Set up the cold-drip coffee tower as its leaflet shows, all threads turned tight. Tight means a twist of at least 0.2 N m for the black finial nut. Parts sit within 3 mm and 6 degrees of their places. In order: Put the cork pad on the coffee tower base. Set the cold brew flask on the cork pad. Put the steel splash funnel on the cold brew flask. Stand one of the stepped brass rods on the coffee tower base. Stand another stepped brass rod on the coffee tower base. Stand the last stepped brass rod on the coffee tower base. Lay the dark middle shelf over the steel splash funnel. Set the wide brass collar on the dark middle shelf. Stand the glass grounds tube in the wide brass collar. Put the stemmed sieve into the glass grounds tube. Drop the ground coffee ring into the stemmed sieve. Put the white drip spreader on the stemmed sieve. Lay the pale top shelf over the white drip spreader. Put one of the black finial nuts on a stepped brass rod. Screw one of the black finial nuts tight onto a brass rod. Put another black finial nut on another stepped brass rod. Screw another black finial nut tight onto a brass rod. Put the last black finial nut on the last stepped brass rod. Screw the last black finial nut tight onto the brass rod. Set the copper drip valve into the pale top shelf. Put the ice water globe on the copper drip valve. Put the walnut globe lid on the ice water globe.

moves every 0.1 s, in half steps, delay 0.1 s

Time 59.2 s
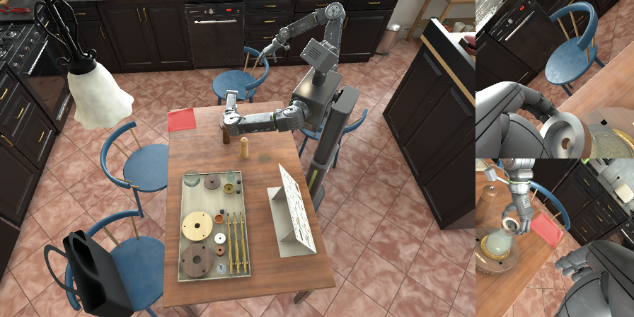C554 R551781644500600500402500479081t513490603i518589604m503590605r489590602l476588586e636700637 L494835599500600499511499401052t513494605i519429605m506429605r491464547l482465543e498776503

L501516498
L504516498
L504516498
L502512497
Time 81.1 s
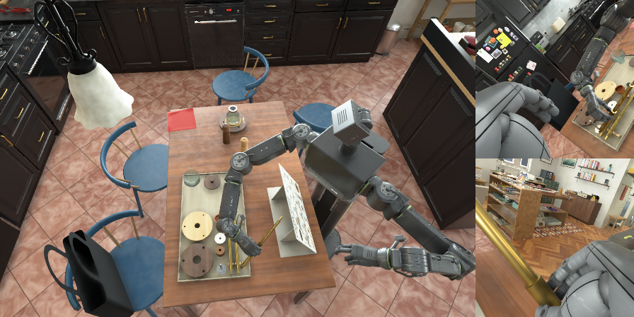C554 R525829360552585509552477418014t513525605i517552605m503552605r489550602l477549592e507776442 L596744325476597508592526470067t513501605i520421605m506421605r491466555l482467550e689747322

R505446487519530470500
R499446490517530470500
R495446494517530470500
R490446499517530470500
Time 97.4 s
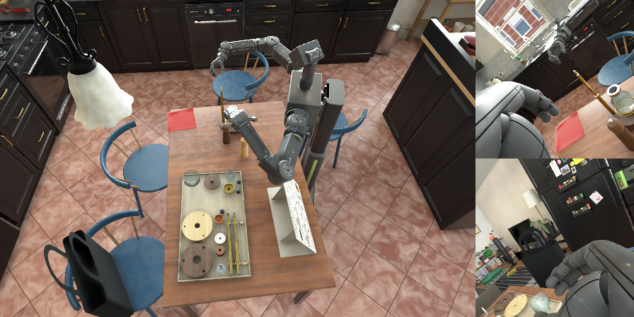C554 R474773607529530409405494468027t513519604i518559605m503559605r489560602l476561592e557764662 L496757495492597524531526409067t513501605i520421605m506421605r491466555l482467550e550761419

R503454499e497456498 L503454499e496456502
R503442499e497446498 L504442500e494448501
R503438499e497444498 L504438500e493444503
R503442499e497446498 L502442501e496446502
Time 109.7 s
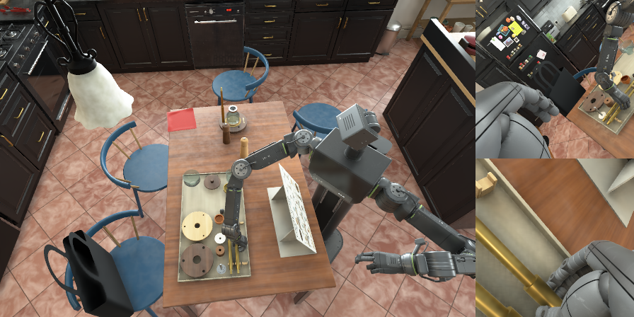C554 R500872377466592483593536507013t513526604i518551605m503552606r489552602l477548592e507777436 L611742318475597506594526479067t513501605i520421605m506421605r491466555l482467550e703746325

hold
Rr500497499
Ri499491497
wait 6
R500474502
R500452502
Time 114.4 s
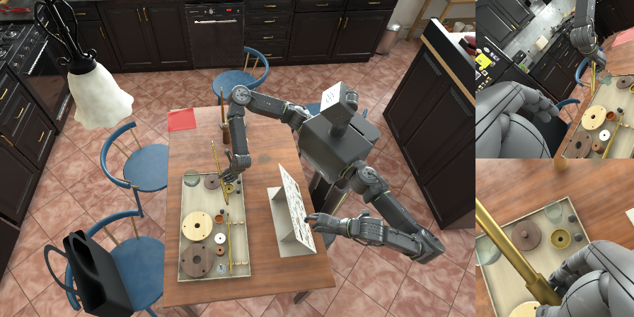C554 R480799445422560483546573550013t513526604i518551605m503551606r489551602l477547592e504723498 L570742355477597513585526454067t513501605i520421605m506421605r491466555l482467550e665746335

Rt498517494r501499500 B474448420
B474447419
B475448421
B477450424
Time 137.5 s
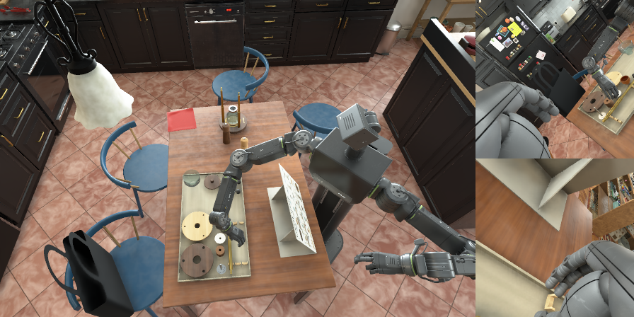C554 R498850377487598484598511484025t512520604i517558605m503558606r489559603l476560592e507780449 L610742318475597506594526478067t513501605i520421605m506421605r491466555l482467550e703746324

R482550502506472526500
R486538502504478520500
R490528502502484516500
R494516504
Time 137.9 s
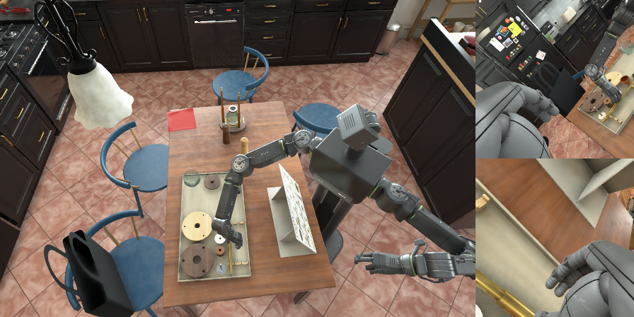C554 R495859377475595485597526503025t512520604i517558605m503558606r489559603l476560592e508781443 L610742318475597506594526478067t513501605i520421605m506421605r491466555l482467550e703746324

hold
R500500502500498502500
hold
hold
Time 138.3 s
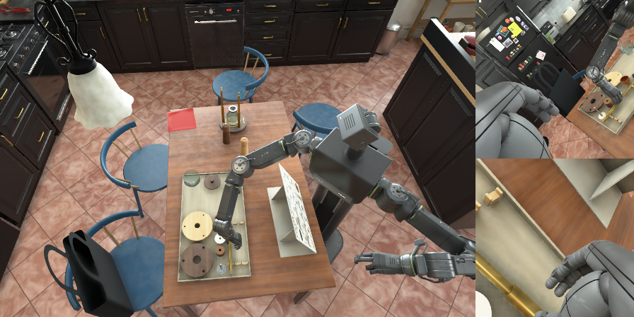C554 R494861377471595484595530506025t512520604i517558605m503558606r489559603l476560592e509782442 L610742318475597506594526478067t513501605i520421605m506421605r491466555l482467550e703746324

R500518500500500504500
R498534500498502506500
R494544500498502506500
R492540502
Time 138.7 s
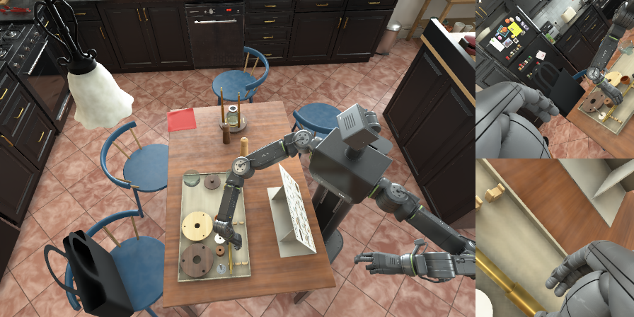C554 R493864377470594484595532507025t512520604i517558605m503558606r489559603l476560592e509783441 L610742318475597506594526478067t513501605i520421605m506421605r491466555l482467550e703746324

R490536502
R492528502
R496518502
hold
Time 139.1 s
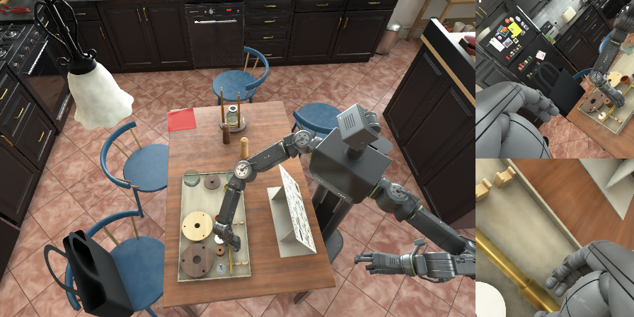C554 R492871376468593484594533506025t512520604i517558605m503558606r489559603l476560592e512786437 L610742318475597506594526478067t513501605i520421605m506421605r491466555l482467550e703746324

R500500502
hold
hold
Rt500505500i500494500m500494500r500494500l500495500
hold
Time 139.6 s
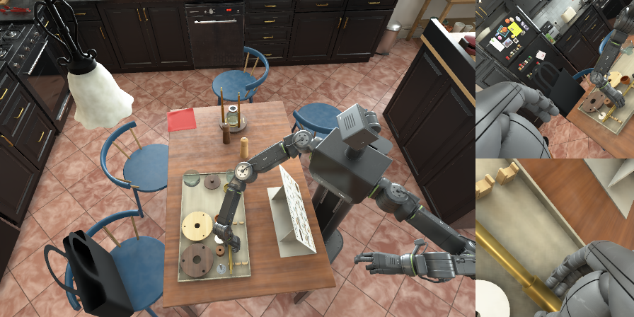C554 R491872376468593484594533506025t512520604i517558606m503558606r489559603l476560592e512787437 L610742318475597506594526478067t513501605i520421605m506421605r491466555l482467550e703746324

Rt500505500i500494500m500494500r500494500l501494500
Rt500499500i500494500m500494500r500494499l501494500
Rt500499500m500499499r500494500l500494500
Rt501507498i500496498m500497498r501497499l500494500
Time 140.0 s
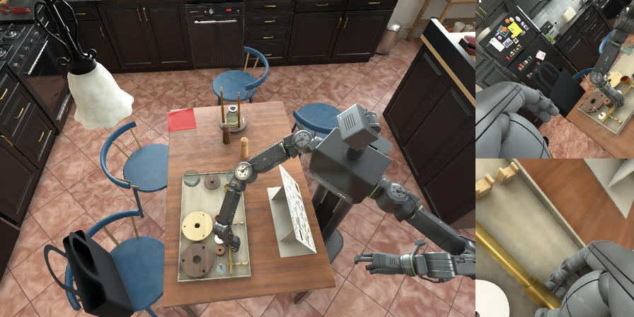C554 R492872376468593484594533506017t512523605i518552606m503552606r489551602l477553592e512787437 L610742318475597506594526478067t513501605i520421605m506421605r491466555l482467550e703746324

Rt501516496i500494497m501497498
Rt502521493i500492496m501495498r501497499
Rt502519494r500497499
Ri499491497m500494498r500497499l500499500
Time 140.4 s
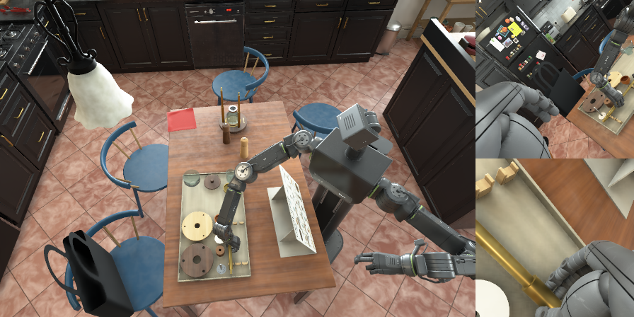C554 R491872376468593484594533506014t513525604i518551605m504552605r490551603l477548592e512787437 L610742318475597506594526478067t513501605i520421605m506421605r491466555l482467550e703746324

Rr500496499
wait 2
R500476502
R500452502
R500440504490504498500
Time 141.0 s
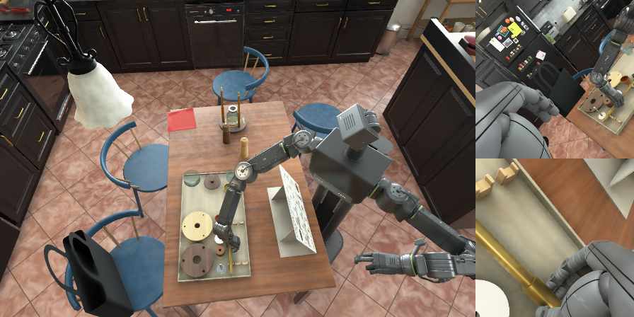C554 R492871376468593484594533506014t513525604i517551605m503552606r489551603l477547592e512786437 L610742318475597506594526478067t513501605i520421605m506421605r491466555l482467550e703746324

R500440506480508494500
R500444506470512490500
R498444506462516486500
R498446506458516486500t499517494i500489496r500497499
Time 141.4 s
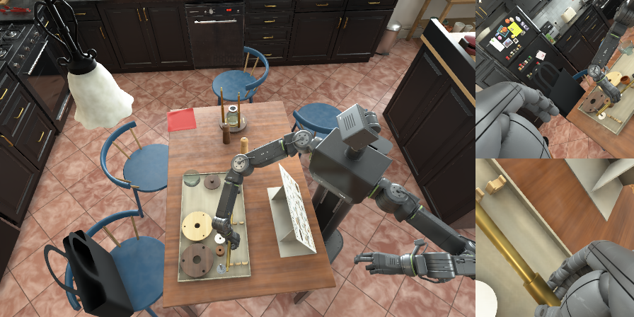C554 R491861376470592476595531500014t514525604i517552605m503551606r489550603l477547592e508782446 L610742318475597506594526478067t513501605i520421605m506421605r491466555l482467550e703746324

R498446508458516484500
R500448506456516486500
R500448506458518484500
R500446506460522484500
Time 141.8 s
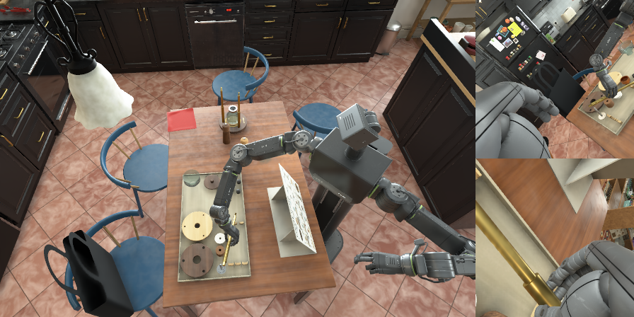C554 R491852377474586456596521484014t514525604i518551605m503551605r489549603l477547592e507781460 L610742318475597506594526478067t513501605i520421605m506421605r491466555l482467550e703746324

R500444506462524482500
R500444506462526482500
R500444506464526482500t498517494m500495498r501497499
R502442504464526482500
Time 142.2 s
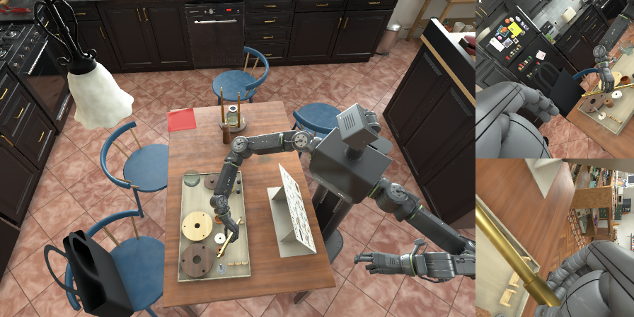C554 R491842377474576441594506467014t514525604i518551605m503551605r489549603l477547592e508780471 L610742318475597506594526478067t513501605i520421605m506421605r491466555l482467550e703746324

R502442504464526480500
R502442504466526480500
R502440504470528478500
R502438502474532476500
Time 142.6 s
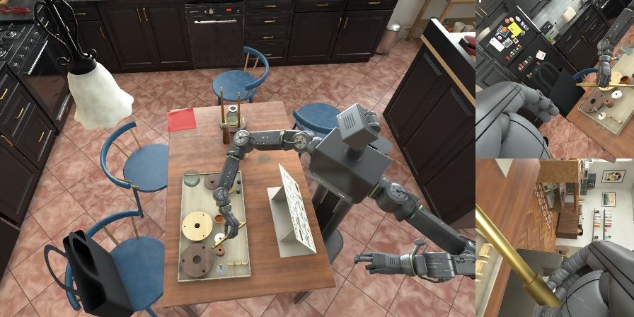C554 R491832377472566430587487453014t514525604i518551605m503551605r490549603l477547592e511780480 L610742318475597506594526478067t513501605i520421605m506421605r491466555l482467550e703746324

R502438502476534476500
R504438502478534476500
R504436502478532476500
R504436502482534474500t497517494i499490497
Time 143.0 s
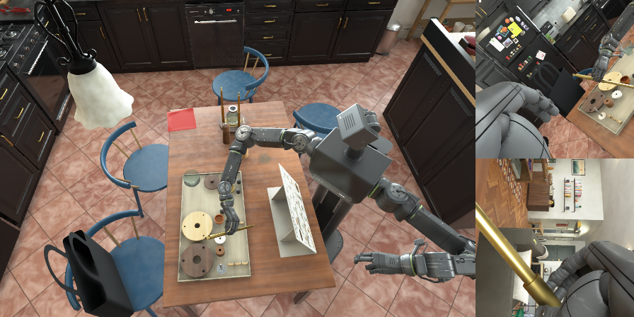C554 R491821377466559427573468440014t514525604i518551605m503551605r490549603l477547592e514779487 L610742318475597506594526478067t513501605i520421605m506421605r491466555l482467550e703746324

R502434502486534472500
R502432500490534470500
R502432500494534470500
R504430500496536470500
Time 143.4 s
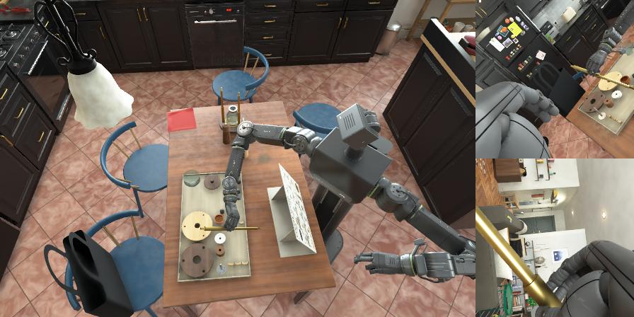C554 R491810377461559429553451430014t513525604i517551605m503551605r490549603l477547592e515776493 L610742318475597506594526478067t513501605i520421605m506421605r491466555l482467550e703746324

R504430498496536470500
R504428498500534470500
R502428498504532468500
R500428500510530468500
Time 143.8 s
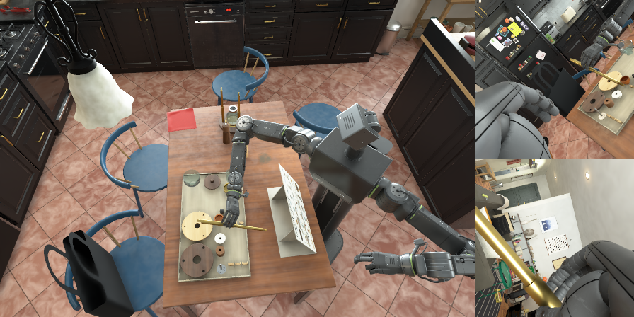C554 R491798376458565437527442423014t513525604i517551605m503551605r490549603l477547592e513768494 L610742318475597506594526478067t513501605i520421605m506421605r491466555l482467550e703746324

R498430502514530466500
R500432500516528466500
R502432498516528466500
R506436492518524466500
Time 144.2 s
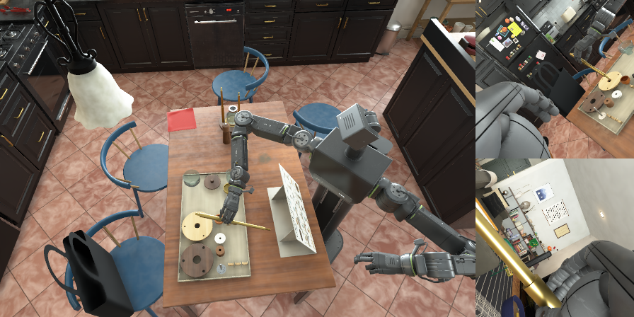C554 R491787376462577449500445416014t513525604i517551605m503551605r490549603l477547592e511759493 L610742318475597506594526478067t513501605i520421605m506421605r491466555l482467550e703746324

R508440486522520466500
R512444480526516466500
R514448474528516466500
R516454470528514468500
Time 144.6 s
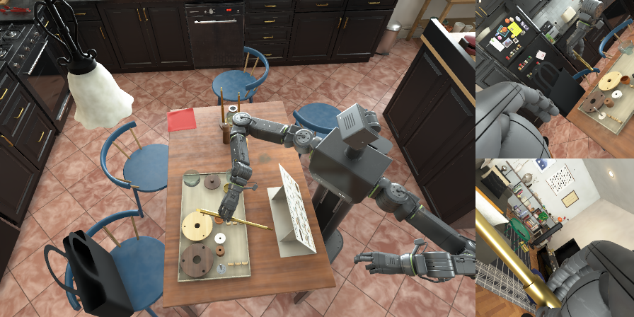C554 R492777375473589464478458412014t512525604i517551605m503551605r490549603l477547592e507756486 L610742318475597506594526478067t513501605i520421605m506421605r491466555l482467550e703746324

R518462468526512470500
R516470470520510476500
R514478476514508482500
R510486488508506490500
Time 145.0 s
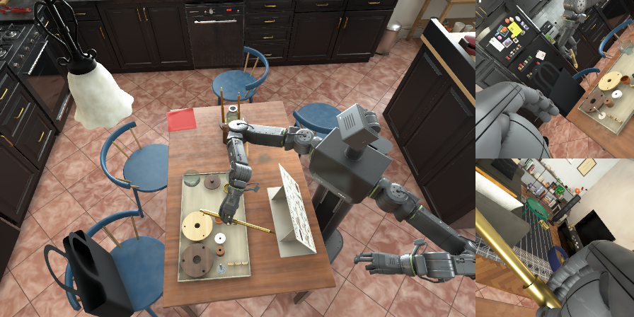C554 R495771369489597480465478409014t512525604i517551605m503551605r489549603l477547592e502755472 L610742318475597506594526478067t513501605i520421605m506421605r491466555l482467550e703746324

hold
R502496502
hold
hold
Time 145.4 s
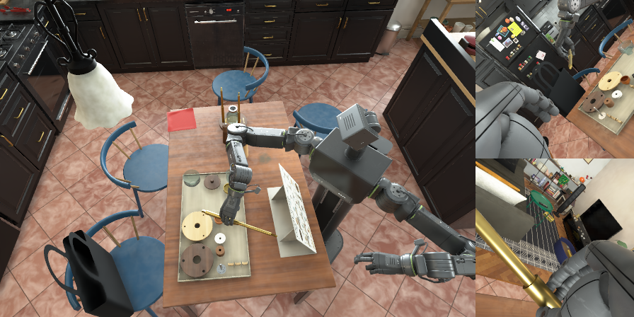C554 R496769368493598484462483409014t512525604i517551605m503551605r489550603l477547592e502754468 L610742318475597506594526478067t513501605i520421605m506421605r491466555l482467550e703746324

hold
hold
R502498502
R504498502
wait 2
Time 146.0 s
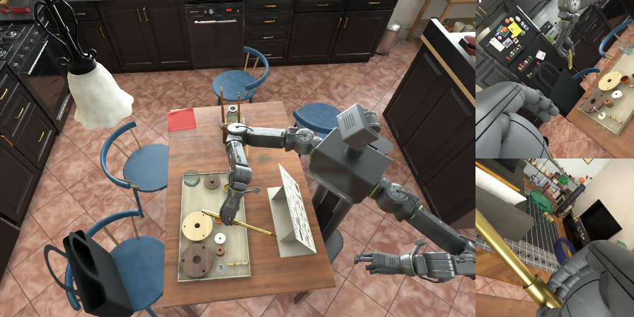C554 R496769368493598484462482409014t512525604i517551605m503551605r489550603l477547592e502754468 L610742318475597506594526478067t513501605i520421605m506421605r491466555l482467550e703746324

hold
hold
B499496495
B498489486
B496481476
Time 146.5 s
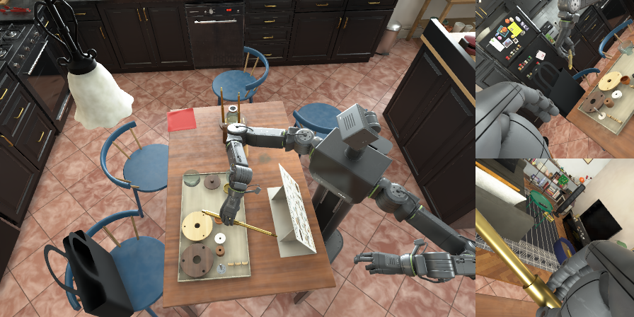C554 R496769368493598484461483409014t512525604i517551605m503551605r489550603l477547592e501754469 L609742318475597506594526478067t513501605i520421605m506421605r491466555l482467550e702746324

B494474466
B492466456
B490460448
R501498506 B488454441
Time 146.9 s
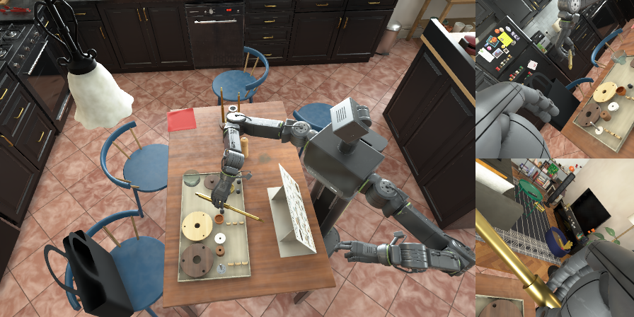C554 R484769391491598485453483414014t512525604i517551605m503551605r489550603l477547592e500754490 L592742330476597509591526469067t513501605i520421605m506421605r491466555l482467550e685746326

B487449434
B486445428
B484442423
B483440421
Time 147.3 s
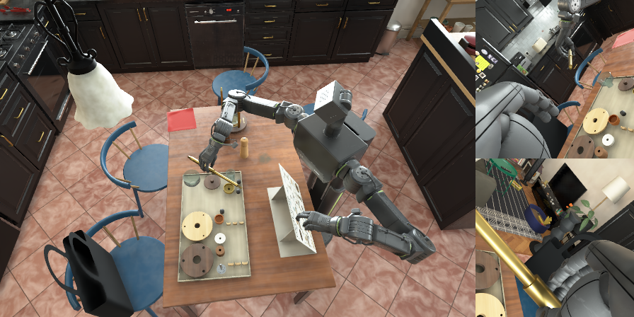C554 R467769438489598487437483424014t512525604i517551605m503551605r489550603l477547592e502754533 L562742357478597513584526452067t513501605i520421605m506421605r491466555l482467550e652746337

Rt499518494m501496499r500496498 B483439419
R506496504500500500500 B483438418
B483439419
R503498501 B484440422
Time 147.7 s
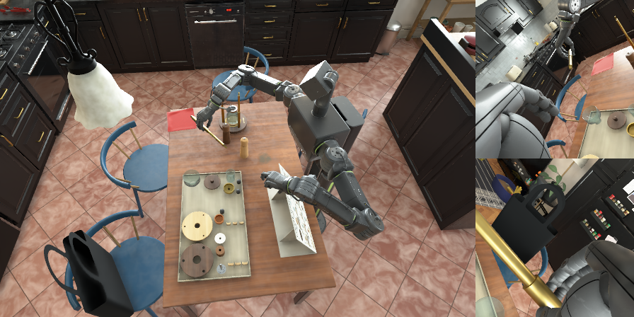C554 R460769501486598490421483442014t512525604i517551605m504551606r489549602l477547592e516754584 L533742400482597518570526433067t513501605i520421605m506421605r491466555l482467550e616746357

B485443426
B486447430
R505496496 B487451436
B489456443
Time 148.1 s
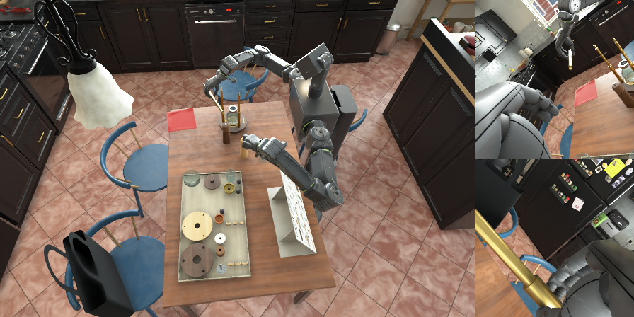C554 R467770559484598493410483461014t512525604i517551605m504551606r489549602l477547592e540754627 L515742445486597521553525419067t513501605i520421605m506421605r491466555l482467550e587746384

B491462451
B493469459
B495477469
B496484479
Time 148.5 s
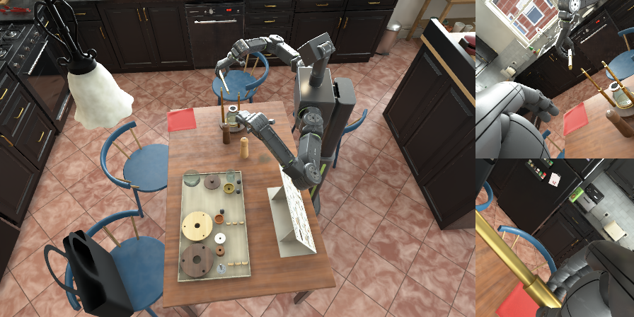C554 R479769597483598495405483475014t512525604i517551605m504551606r489549602l477547592e562754653 L510742477489597523540525412067t513501605i520421605m506421605r491466555l482467550e571746406

B498492490
hold
hold
hold
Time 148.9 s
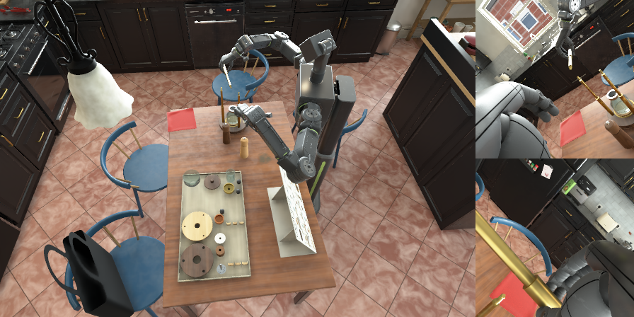C554 R483769606483598496404483479014t512525604i517551605m504551606r489549602l477547592e568754659 L509742484490597524537526411067t513501605i520421605m506421605r491466555l482467550e567746412

hold
hold
hold
hold
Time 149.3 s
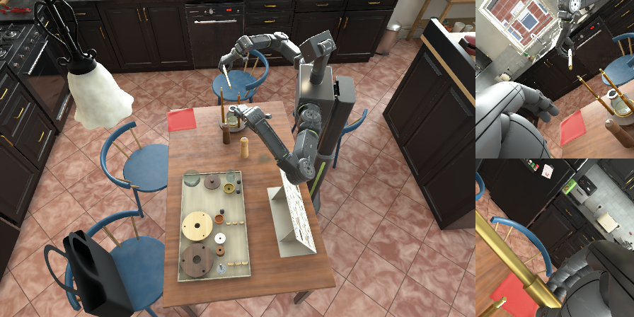C554 R483769605483599496404483479014t512525604i517551605m504551606r489549602l477547592e568754658 L509742484490597524537526411067t513501605i520421605m506421605r491466555l482467550e567746411

hold
R503500500
R508510503495494504500
R513524509489488509500
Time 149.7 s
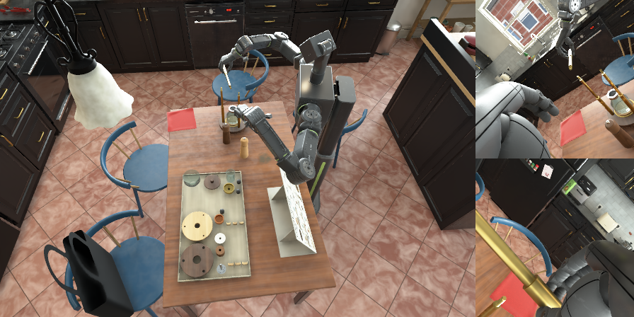C554 R483769605483598496404483479014t512525604i517551605m504551606r489549602l477547592e568754658 L509742483490597524537526411067t513501605i520421605m506421605r491466555l482467550e567746411

R521542515480478515500
R525554520475474519500
R529564521473472525500
R531568522472476529500
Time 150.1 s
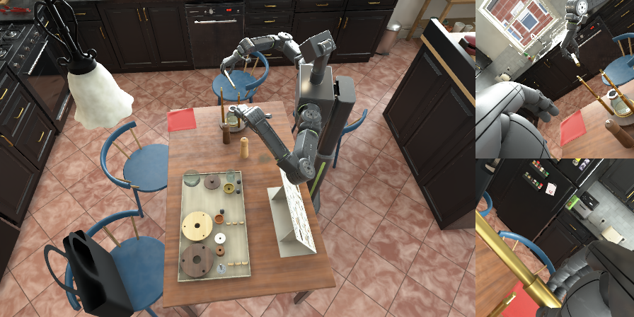C554 R485776607477596485408474471014t512525604i517551605m504551606r489549602l477547592e577757662 L509742484490597524537526411067t513501605i520421605m506421605r491466555l482467550e567746411

R531570522471482531500m500496498r501497499
R531568522470490528500
R528566522467506523500
R524562522466518517500
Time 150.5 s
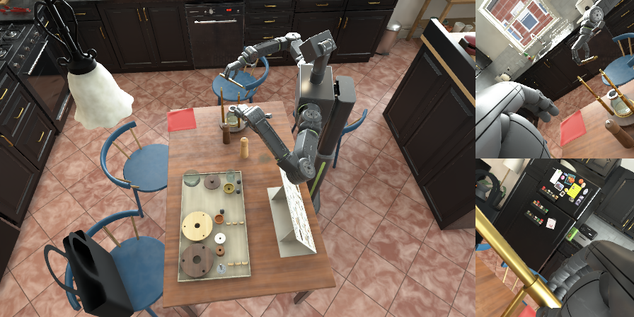C554 R490788609464587466419453466014t512525604i517551605m504551606r489549602l477547592e591759665 L509742484490597524537526411067t513501605i520421605m506421605r491466555l482467550e567746411

R521550515469520512500e533520501 Le497498500
R518538505477516508500e528540495 Le497498500
R517530504481512506500t500518494m500495498e532566489
R515526506482514504500e534570487
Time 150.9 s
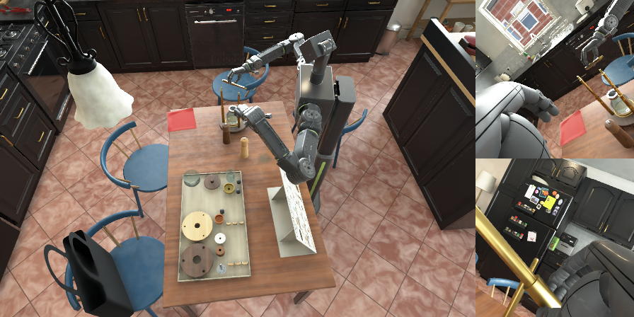C554 R493797612453576455421441483014t512525604i517551605m504551606r490550602l477547592e598762666 L509742484490597524537526411067t513501605i520421605m506421605r491466555l482467550e567746411

R516534512479518505500
R520544514473522508500
R524552517467526509500
R524554517464528506500
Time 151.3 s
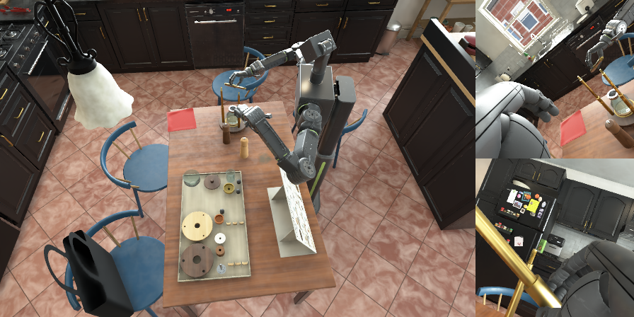C554 R495802613446568450423437498014t512525604i517551605m503551606r490550602l477547592e605776662 L509742484490597524537526411067t513501605i520421605m506421605r491466555l482467550e567745411

R521548515463530503500
R517542510462530498500
R516536509462530495500
R515534506461528492500
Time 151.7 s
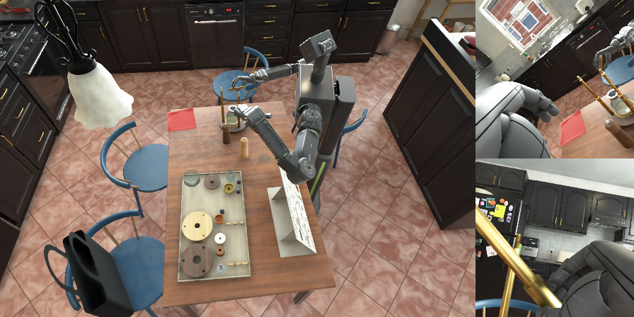C554 R498811616435555447426437525014t512525604i517551605m503551606r490550602l477547592e616796650 L509742484490597524537526411067t513501605i520421605m506421605r491466555l482467550e567745411

R514532505461528492500
R512532504461528492500
R512532504461528492500t501518495r500498499
R510532503460526491500
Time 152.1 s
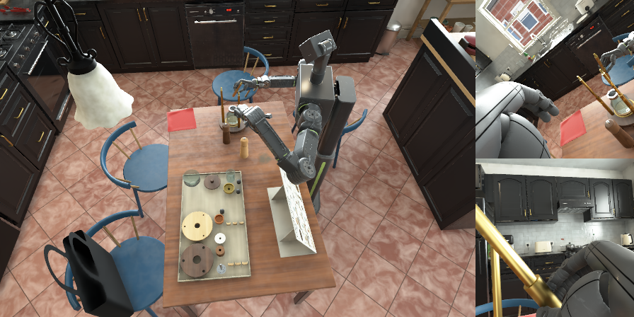C554 R500816617428545447430449551014t512525604i517551605m503551606r490550602l477547592e622811632 L509742484490597524537526411067t513501605i520421605m506421605r491466555l482467550e567745411

R510532503460524491500
R509532501460522491500
R508532503460522491500
R506532502460524491500
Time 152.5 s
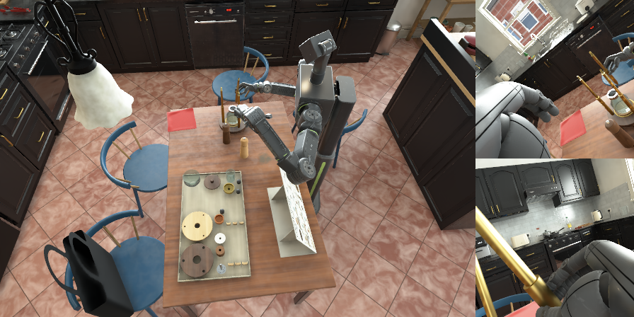C554 R502822617422536448437468571014t512525605i517551605m503551606r489550602l477547592e624820614 L509742483490597524537526411067t513501605i520421605m506421605r491466555l482467550e567745411

R504530501461522492500
R504526498466520493500
R503526500475514494500
R503532502483510496500
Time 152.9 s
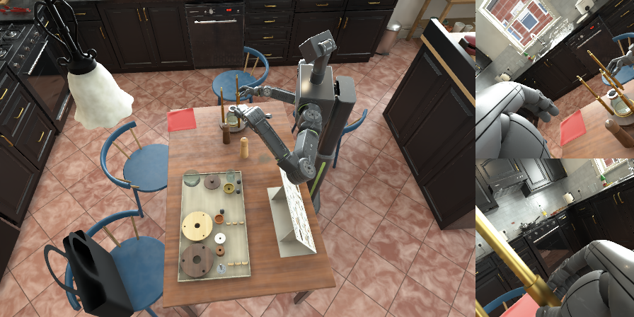C554 R502827617417528451447489584014t512525605i517551605m503551606r489550602l477547592e622824597 L509742483490597524537526411067t513501605i520421605m506421605r491466555l482467550e567745411

R503530502
hold
hold
R503500500
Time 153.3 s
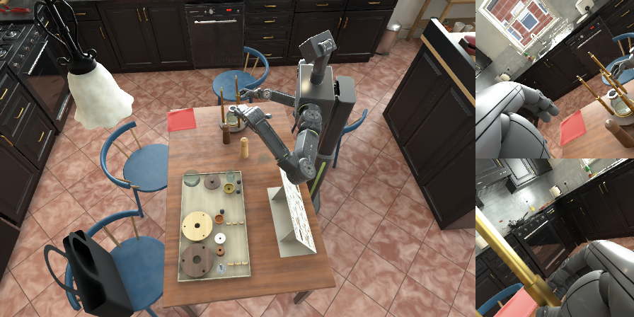C554 R502832618416526453450496587014t512525605i517551605m503551606r489550602l477547592e621825593 L509742483490597524537526411067t513501605i520421605m506421605r491466555l482467550e567745411

hold
hold
R496502495495498507500
R493508493495498511500
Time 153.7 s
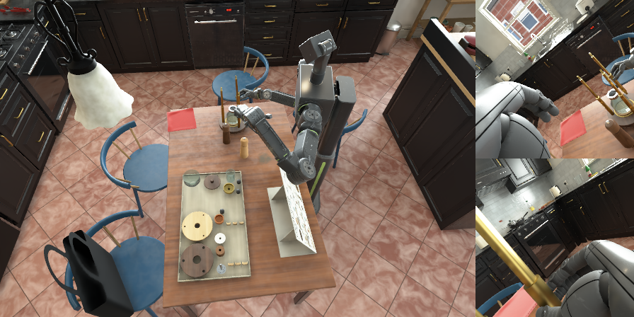C554 R502832617416526453450496587014t512525605i517551605m503551606r489550602l477547592e621825593 L509742483490597524537526411067t513501605i520421605m506421605r491466555l482467550e567745411

R495514494493498510500
R500518497t502518494r500498499
R503514500
hold
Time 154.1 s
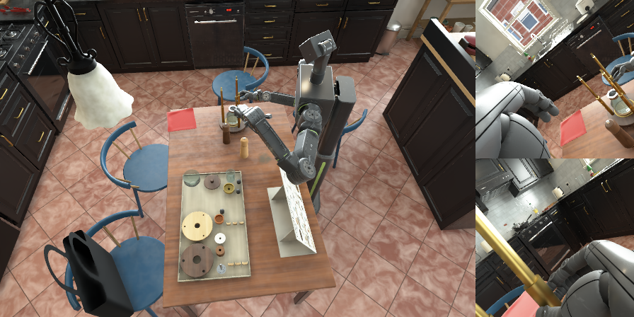C554 R501834616415520451449496586014t512525605i517551605m503551606r489550602l477547592e622824598 L509742483490597524537526411067t513501605i520421605m506421605r491466555l482467550e567745411

hold
hold
R500498503500496503500
R500498503501492506500
